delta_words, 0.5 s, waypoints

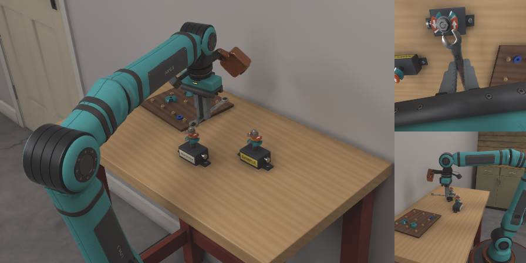R -51 850 1415, 0 100 0, -79 0 61, 14. Camera 957, -4 54 84, 100 8 0

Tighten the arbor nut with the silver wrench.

R left 6 up 1 near 13 ccw 1 close 14
